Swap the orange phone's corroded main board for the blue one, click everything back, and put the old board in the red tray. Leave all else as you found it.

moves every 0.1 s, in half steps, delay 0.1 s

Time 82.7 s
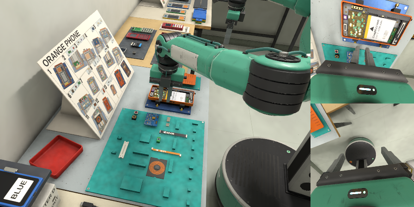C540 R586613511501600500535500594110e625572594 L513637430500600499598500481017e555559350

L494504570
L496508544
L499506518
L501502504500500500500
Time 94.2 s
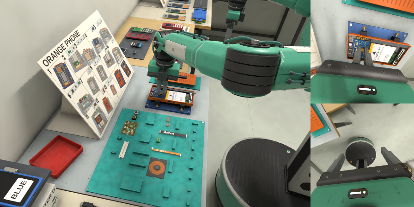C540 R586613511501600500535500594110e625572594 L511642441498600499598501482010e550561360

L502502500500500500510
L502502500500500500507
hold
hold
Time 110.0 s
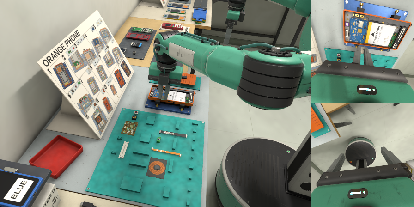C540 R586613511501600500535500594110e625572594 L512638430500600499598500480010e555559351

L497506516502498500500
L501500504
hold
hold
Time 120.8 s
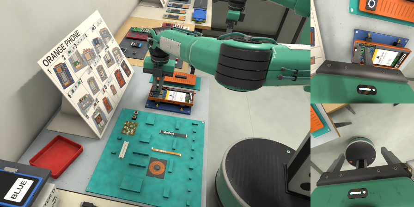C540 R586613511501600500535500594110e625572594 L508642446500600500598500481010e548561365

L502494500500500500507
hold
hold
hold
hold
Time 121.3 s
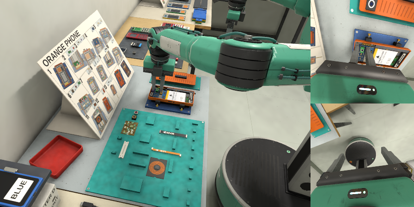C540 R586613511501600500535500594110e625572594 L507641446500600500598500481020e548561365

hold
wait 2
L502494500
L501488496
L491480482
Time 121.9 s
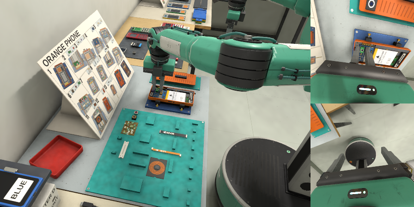C540 R586613511501600500535500594110e625572594 L507641446500600500598500481017e548561365

L478478464e507492483
L464484443e511496472
L454492429500500502503e512504468
L451498422e512510468
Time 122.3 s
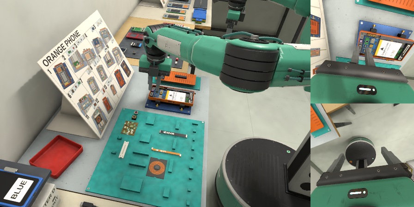C540 R586613511501600500535500594110e625572594 L503637438500600500598500481017e550560361

L451500422500500500500e509510475
L455510431
L464520443
L478528466
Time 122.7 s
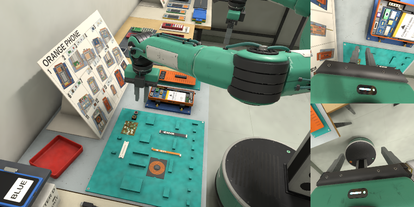C540 R586613511501600500535500594110e625572594 L491639420500600500598500481020e553563353

L490528486
L498516498
L502502500
hold
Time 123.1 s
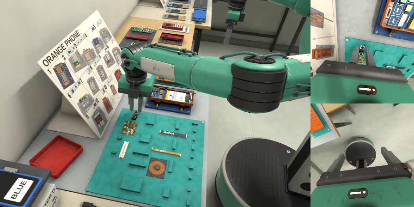C540 R586613511501600500535500594110e625572594 L488644417500600500598500481020e553565353

hold
L502510498
L502520498
L504516501
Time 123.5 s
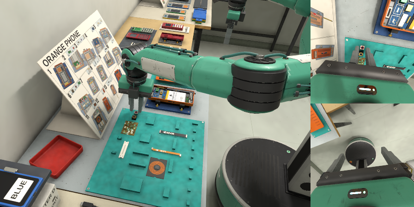C540 R586613511501600500535500594110e625572594 L488646416500600500598500481020e553566353

L502504502
hold
hold
L504498501500500500480
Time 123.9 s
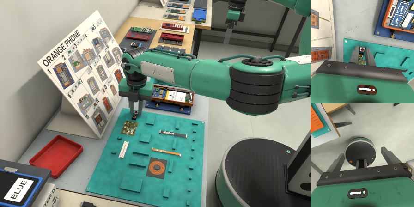C540 R586613511501600500535500594110e625572594 L488647417500600500598500481020e552567353

hold
hold
hold
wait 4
L502486500
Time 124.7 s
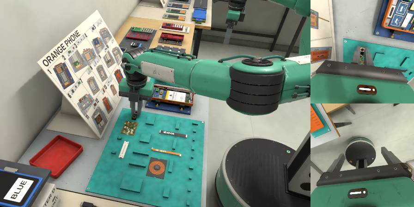C540 R586613511501600500535500594110e625572594 L489647417500600500598500481012e552567353

L502474500e499484506
L507454507
L517444519
L537458545
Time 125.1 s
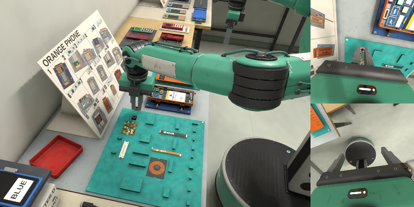C540 R586613511501600500535500594110e625572594 L489641418500600500598500482012e553563353

L556480571
L566492583e488486532
L565498581e485488540
L548506559e486500534
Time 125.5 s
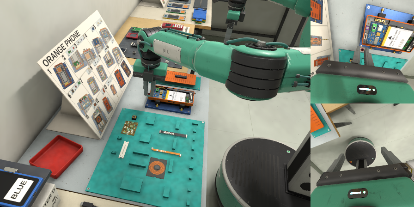C540 R586613511501600500535500594110e625572594 L501637433500600500598500482012e552560357

L532512538e489504525
L515508517
hold
L502498498
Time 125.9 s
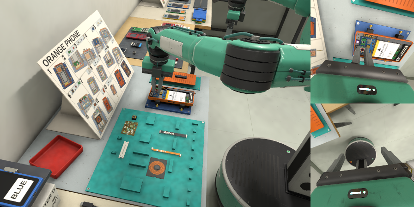C540 R586613511501600500535500594110e625572594 L506639440500600500598500481012e550559361

hold
L502500500
L502506500
L502514498
L502512498
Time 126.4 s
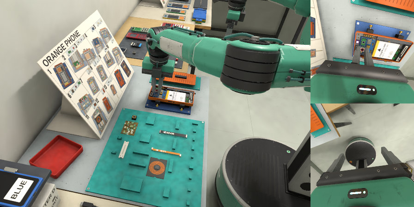C540 R586613511501600500535500594110e625572594 L507639440500600500598500481012e550560361

L502506500
L502506500
L502510500
L502514500
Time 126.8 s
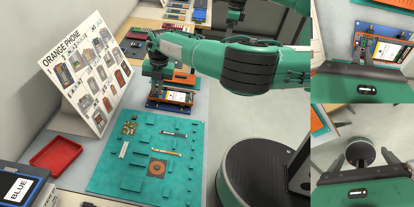C540 R586613511501600500535500594110e625572594 L507641440500600500598500482012e550561361

L502518500
hold
hold
L502506498
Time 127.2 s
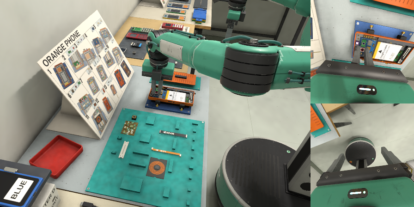C540 R586613511501600500535500594110e625572594 L506642440500600500598500482012e550561361

L502496498
L502494500
hold
hold
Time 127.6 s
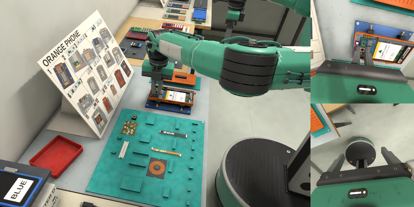C540 R586613511501600500535500594110e625572594 L506642440500600500598500482012e550561361

hold
L502494500500500500510
L502494500500500500506
hold
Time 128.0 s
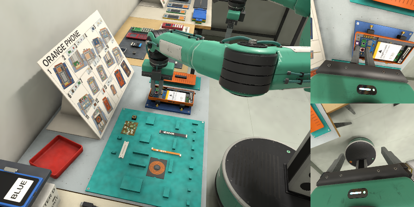C540 R586613511501600500535500594110e625572594 L506641440500600500598500482021e550561361

hold
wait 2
L504494499
L501490496
L491482482
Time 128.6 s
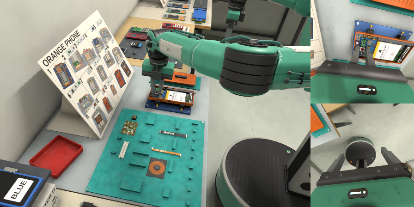C540 R586613511501600500535500594110e625572594 L507641440500600500598500481018e550561361

L478478464
L464484443e510496477
L454494427500500500505e511500475
L451498422
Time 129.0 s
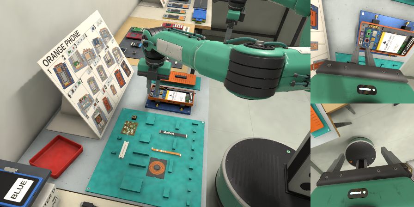C540 R586613511501600500535500594110e625572594 L502637432500600500598500481018e552560357

L451500422
L454508429
L462520440500498502500
L476526463e500510498
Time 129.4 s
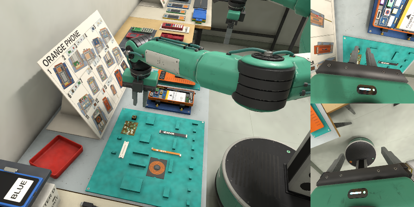C540 R586613511501600500535500594110e625572594 L491638416501600500598499481023e554563351

L493528484
L500516498
hold
hold
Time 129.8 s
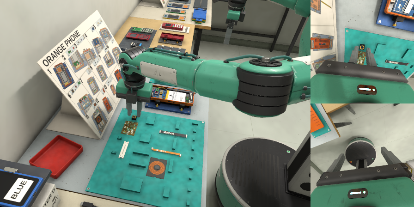C540 R586613511501600500535500594110e625572594 L487644410500600500598500482023e554565350

hold
hold
L502508502
L502516502500502500500
L502514500
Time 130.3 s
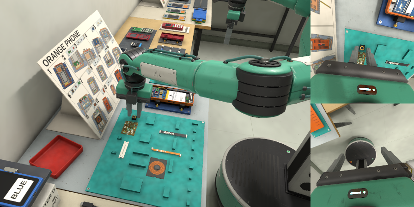C540 R586613511501600500535500594110e625572594 L487646411500600500598500482023e554566350

L502506500
hold
hold
L502498500500500500477
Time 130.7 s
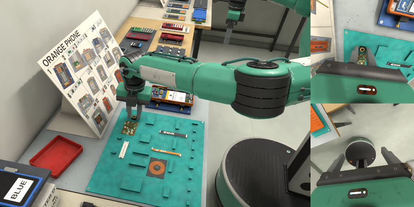C540 R586613511501600500535500594110e625572594 L487647410500600500598500481023e554566350

hold
hold
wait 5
L504488501
L504474501
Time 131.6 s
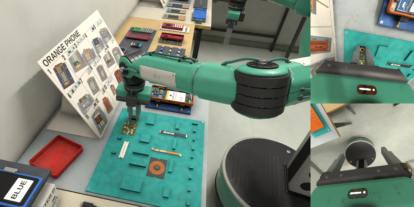C540 R586613511501600500535500594110e625572594 L487647410500600500598500481015e554566350

L504458503
L508452510
L525458533e498478510
L543474554e493480519
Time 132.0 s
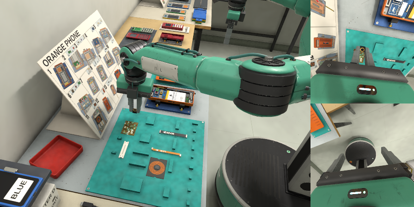C540 R586613511501600500535500594110e625572594 L489638414500600500598500481015e555562350

L553488568498500500500
L556496571
L555498569
L548498561e486494532
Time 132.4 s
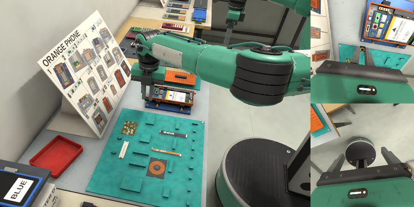C540 R586613511501600500535500594110e625572594 L499637427500600499598500481015e553560353

L535504545e489494526
L522510526
L510508510
L504502503
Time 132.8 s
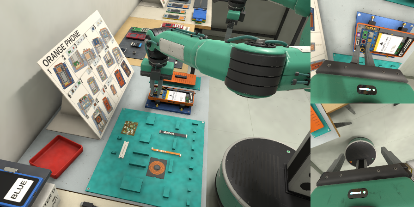C540 R586613511501600500535500594110e625572594 L506638435500600499598500481015e552559358

hold
hold
L502506500
L502512500502500500500
L502512500
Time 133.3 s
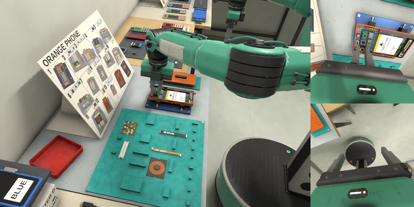C540 R586613511501600500535500594110e625572594 L506640436500600500598500481015e551561358

L502508500
L502506500
L502510500
L502516500
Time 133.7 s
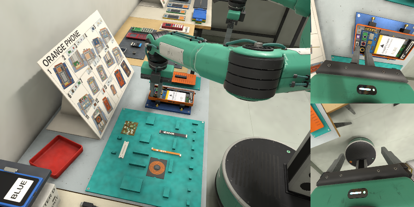C540 R586613511501600500535500594110e625572594 L506641435500600500598500481015e551561358

L502520500
hold
hold
L502506500
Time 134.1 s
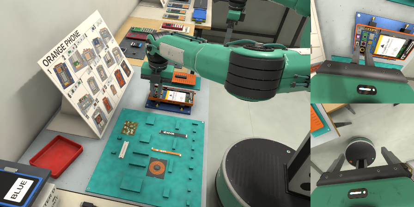C540 R586613511501600500535500594110e625572594 L506641435499600500598501482015e551562358

L502496500
L504494501
L504492501
hold
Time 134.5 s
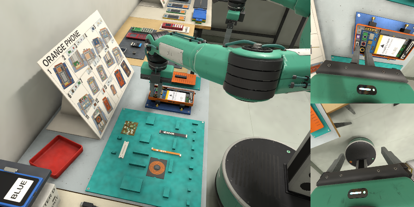C540 R586613511501600500535500594110e625572594 L506641435500600500598500482015e551562357

hold
L502492502500500500510
L502492502500500500506
L504494501
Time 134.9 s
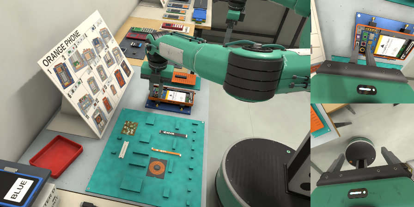C540 R586613511501600500535500594110e625572594 L506641436500600500598500482021e551561357

hold
hold
hold
hold
L502494500
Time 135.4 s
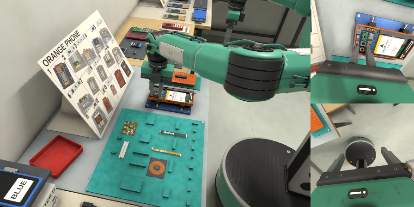C540 R586613511501600500535500594110e625572594 L506641436500600500598500482021e551561357

L502490498498498500500
L502480488495484495500
L502472476491468492500e501480506
L502478466487460492500
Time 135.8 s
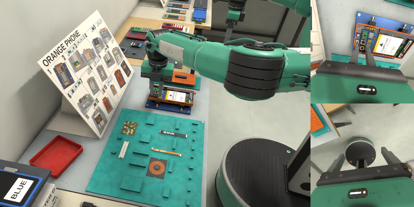C540 R586613511501600500535500594110e625572594 L506639434501600498599498487021e551560357

L503490458485460491500
L505498438486456489500
L504498419486452489495
L504498411484450489500e513500472
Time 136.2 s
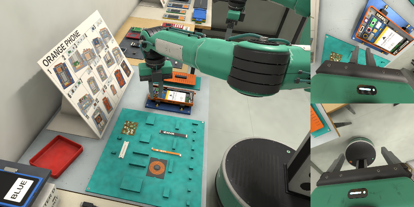C540 R586613511501600500535500594110e625572594 L506636425510599490598492519021e553558356

L504498411484450489500e512498476
L506498412484450489500e515500472
L506498412484450489500
L504498411484450489500
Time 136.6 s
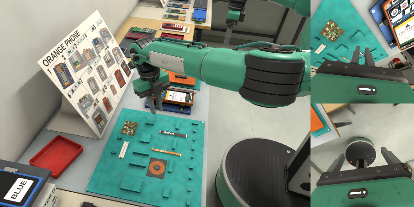C540 R586613511501600500535500594110e625572594 L507636402525596485580489559016e557558346

L503498413484450489500
L504498419484452489500
L505500430484454489500e508502489
L504508444485458491500
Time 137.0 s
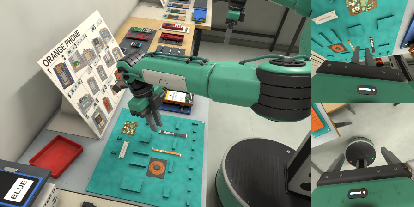C540 R586613511501600500535500594110e625572594 L507636386537592485555491583016e560560341

L503516458487462492500
L503526474487466492500
L502530488489470494500
L503518496494482497500
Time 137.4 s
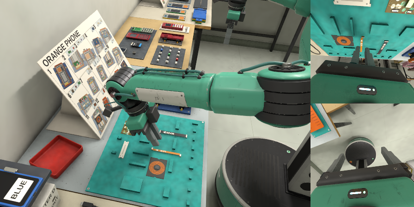C540 R586613511501600500535500594110e625572594 L507640376547587489527498596016e560562341

hold
hold
hold
L502504502
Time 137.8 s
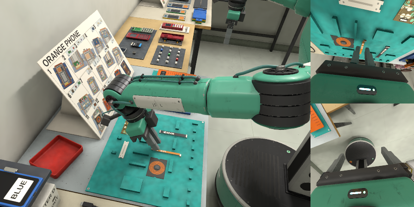C540 R586613511501600500535500594110e625572594 L508643375550586491519500598016e560564341

L502512502
L502516500
L502514500
L502508500500500502500
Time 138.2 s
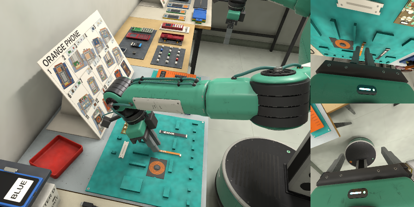C540 R586613511501600500535500594110e625572594 L507646375550586491519500598016e559565342

L502504502
hold
hold
L502498500500500500484
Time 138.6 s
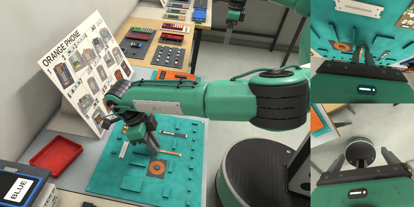C540 R586613511501600500535500594110e625572594 L507647375549587491519500598016e559566342

hold
hold
L504496501
hold
hold
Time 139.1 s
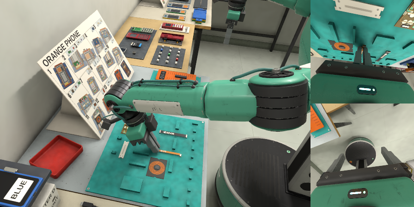C540 R586613511501600500535500594110e625572594 L507647375549587491519500598006e559566342

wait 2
L502488500
L502474502
L503458507e499482504
L505448515e499476506
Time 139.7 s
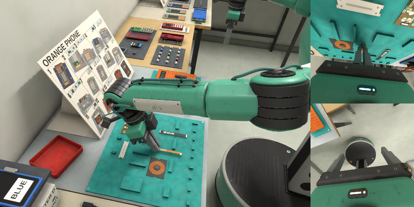C540 R586613511501600500535500594110e625572594 L507644375549587491519500598006e560564341

L512458547e491480519
L516478578
L518490593
L517496597
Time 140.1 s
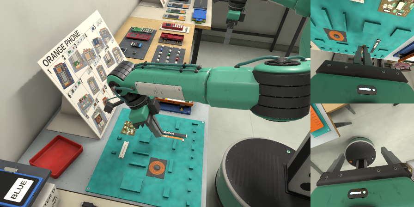C540 R586613511501600500535500594110e625572594 L509637387549587490519500598006e557560346

L520498595e473496550
L520496595e472494556
L519496597e473496558
L519498597e475500559
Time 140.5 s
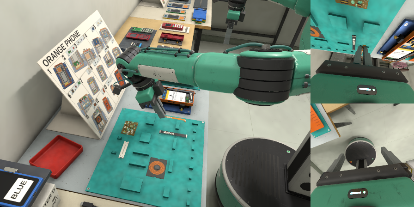C540 R586613511501600500535500594110e625572594 L513636406549587490519500598006e553559354

L519498597e475504562
L518498595e476504565
L516498590e478504567
L518498582e480506564
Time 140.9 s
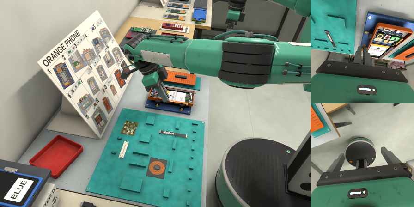C540 R586613511501600500535500594110e625572594 L516636430549587490519500598006e547559370

L513504561e488508547
L509508538
L505506515
L502502502
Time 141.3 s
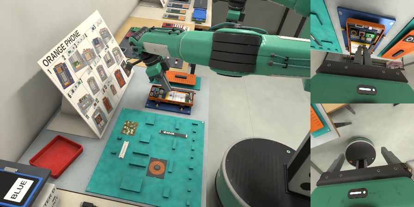C540 R586613511501600500535500594110e625572594 L519638441549587490519500598006e546560376

hold
hold
L502502498500500502500
L500508498501500504500
